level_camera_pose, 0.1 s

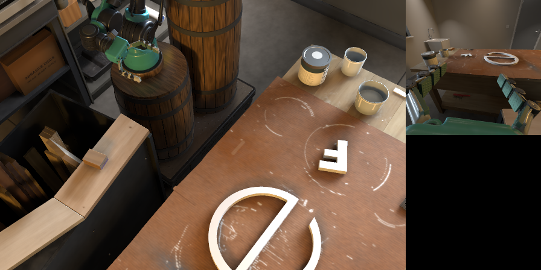R -225 1110 1044, 87 11 -48, -49 24 -84, 116. Camera 2203, -3 83 56, 100 3 0
R444778511587511452451524416116

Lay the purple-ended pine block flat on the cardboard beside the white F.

R440775504580502440441516421116
